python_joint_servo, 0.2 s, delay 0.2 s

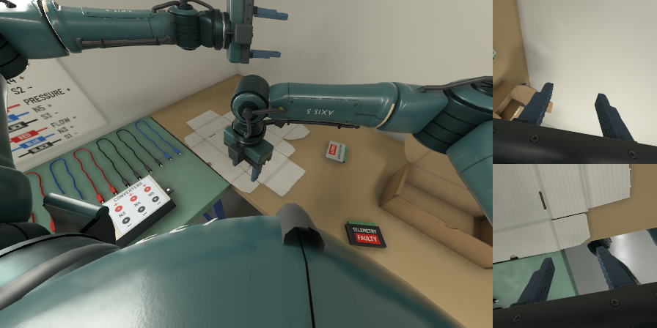R joints 92 4 -92 98 -90 84 125, 361 86 102, 2 6 -100, -50 -87 -7, 60. L joints 113 46 -112 94 10 18 12, 588 61 343, 46 -88 -13, 19 -4 98, 60. Torso joints 399. Base. Head 14 52. Camera 102 19 460, 60 15 -78, 24 -97 0
right.servo_j([1.597, 0.062, -1.611, 1.714, -1.579, 1.468, 2.174])
right.gripper.move(0.060)
left.servo_j([1.965, 0.798, -1.949, 1.637, 0.170, 0.310, 0.210])
left.gripper.move(0.060)
torso.move(0.399)
base.move(0.000, 0.000, 0.000)
head.move(0.242, 0.900)

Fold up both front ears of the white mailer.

right.servo_j([1.516, 0.096, -1.688, 1.692, -1.668, 1.390, 2.129])
left.servo_j([2.052, 0.833, -2.167, 1.556, -0.249, 0.729, -0.034])
